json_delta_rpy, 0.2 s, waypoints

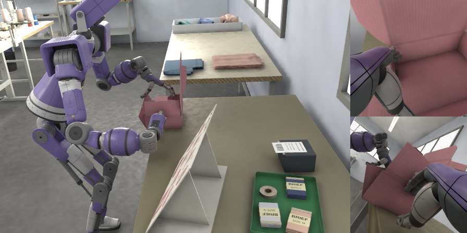R 433 -171 849, 14 78 -60, 11 59 80, 52, tips 15 14 124, 24 80 126, 6 81 125, -10 41 66. L 395 113 864, 0 -47 -88, -100 -5 3, 96, tips 15 36 106, 21 -129 107, 5 -129 109, -13 -132 104. Base. Camera 627 -1618 1579, -8 90 -43, 100 6 -5

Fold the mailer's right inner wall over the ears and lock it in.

{"right": {"position": {"x": 0.4, "y": 0.1, "z": -0.2}, "rotation": {"roll": -0.1, "pitch": 0.0, "yaw": 0.0}, "index": {"index_x": 0.0, "index_y": 1.0, "index_z": -1.0}, "middle": {"middle_x": 0.0, "middle_y": 0.2, "middle_z": -0.3}, "ring": {"ring_x": 0.8, "ring_y": 0.0, "ring_z": -0.4}}, "left": {"position": {"x": -0.6, "y": -0.6, "z": -9.4}, "rotation": {"roll": 0.0, "pitch": -1.3, "yaw": 0.4}, "thumb": {"thumb_x": 0.0, "thumb_y": -0.2, "thumb_z": 0.2}, "index": {"index_x": 0.8, "index_y": 0.2, "index_z": 0.2}, "middle": {"middle_x": -4.1, "middle_y": -1.0, "middle_z": -0.6}, "ring": {"ring_x": 1.9, "ring_y": 2.8, "ring_z": 1.8}}, "base": {"forward": 0.0, "left": -0.2, "turn_left": 0.0}}
